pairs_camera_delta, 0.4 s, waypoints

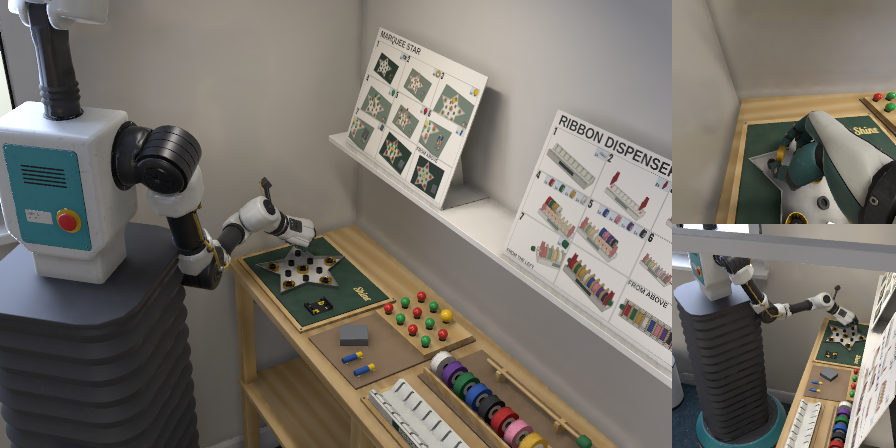R -99 46 2136, -6 45 89, 100 -4 9, 16, tips 15 26 124, 15 68 125, 6 45 63, -10 42 56, -22 42 51. Base. Camera 1160, 1 -87 -49

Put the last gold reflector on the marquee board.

position x=+37 y=+16 z=-42 rotation rx=-21.0 ry=-10.6 rz=-11.8 grip=-15 thumb thumb_x=+1 thumb_y=+9 thumb_z=-2 index index_x=+1 index_y=-8 index_z=-2 middle middle_x=+0 middle_y=+0 middle_z=+1 ring ring_x=+0 ring_y=+0 ring_z=+0 little little_x=+0 little_y=+0 little_z=+0 | base forward=+0 left=+0 turn_left=+0.0
